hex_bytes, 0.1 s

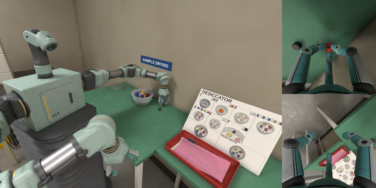R -60 480 379, 18 92 35, 44 -39 81, 80, tips 0 -48 147, 41 24 147, -42 24 147. L 210 592 1051, 6 100 6, -19 -4 98, 15, tips 0 14 147, 14 -8 147, -13 -8 147. Base. Camera 616, 1 44 90, 100 -3 0

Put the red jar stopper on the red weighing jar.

8008008008008008006F0800800800800800800800800800800800800800800800FFF800800800800800800800800800800800800
